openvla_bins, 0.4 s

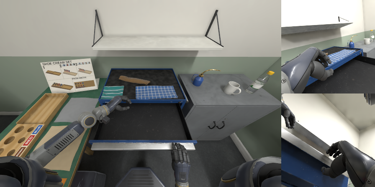R 185 310 531, 0 -57 82, 0 -82 -57, 47, tips 15 15 124, 21 78 125, 4 78 125, -13 78 121, -28 80 109. L -77 73 596, 67 27 69, -25 96 -14, 16, tips 15 -31 124, 21 -62 125, 4 -62 125, -13 -63 121, -27 -64 109. Base. Head 0 46. Camera 1518, 0 -70 -72

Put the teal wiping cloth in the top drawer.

128 135 120 127 128 128 126 128 128 128 128 128 128 128 128 128 128 128 128 128 128 128 127 127 128 129 128 132 66 128 131 128 128 125 128 128 124 128 128 125 128 128 124 128 128 128 128 128 128
